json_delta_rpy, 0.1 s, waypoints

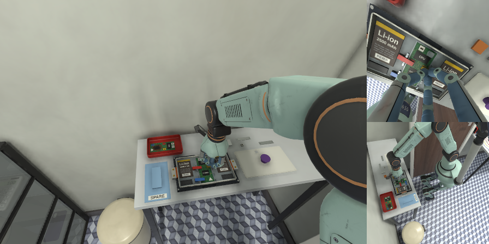R 441 139 834, -1 0 -100, 23 -97 0, 0, tips 0 -7 147, 7 4 148, -7 4 147. Base. Camera 69 217 1390, 73 6 -68, 8 -100 0

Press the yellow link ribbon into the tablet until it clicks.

{"arm": {"position": {"x": -0.3, "y": 0.1, "z": -8.3}, "rotation": {"roll": 0.0, "pitch": -0.1, "yaw": 0.0}, "thumb": {"thumb_x": 0.0, "thumb_y": 4.8, "thumb_z": -2.0}, "index": {"index_x": -5.7, "index_y": -3.8, "index_z": -3.7}, "middle": {"middle_x": 5.0, "middle_y": -3.0, "middle_z": -3.1}}, "base": {"forward": -0.1, "left": -0.2, "turn_left": 0.0}}
